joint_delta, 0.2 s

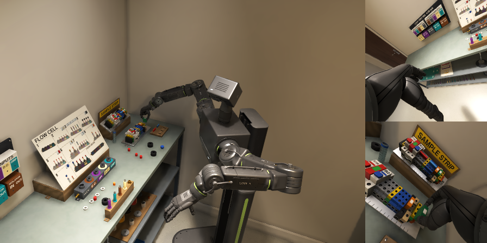R joints 65 103 -93 84 85 -28 21, 361 -678 104, 0 1 -100, 85 -53 0, 13, tips 13 21 104, 12 56 105, 6 37 53, -8 35 48, -18 34 44. L joints 52 121 -40 118 109 -57 8, 362 465 351, 0 0 -100, -100 0 0, 81, tips 13 10 103, 18 -89 104, 3 -90 105, -11 -90 102, -24 -88 86. Torso joints 730. Base. Camera 589 1232 1193, -22 -84 -49, -97 21 8

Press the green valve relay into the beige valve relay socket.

R494449502457484506522488t504535483i507466482m500500500r500500500l500500500 L501500499500500500500500 B500500500
